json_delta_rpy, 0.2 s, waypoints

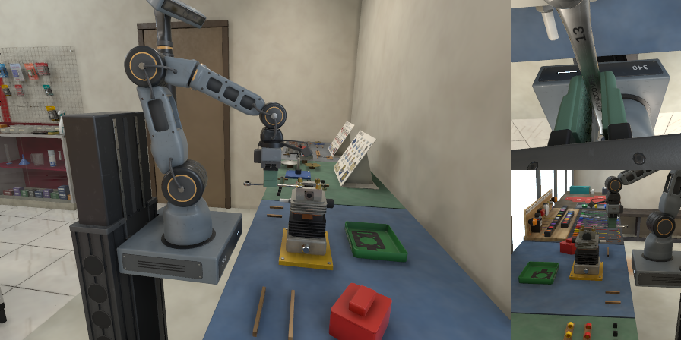R 295 49 226, -1 -1 -100, 12 -99 1, 13. Base. Camera 382 -715 456, -16 96 -25, 99 17 1

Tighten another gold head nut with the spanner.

{"arm": {"position": {"x": 0.2, "y": 22.9, "z": 0.9}, "rotation": {"roll": 0.4, "pitch": -0.4, "yaw": -14.5}, "grip": 0.00}, "base": {"forward": 0.1, "left": 0.0, "turn_left": 0.0}}
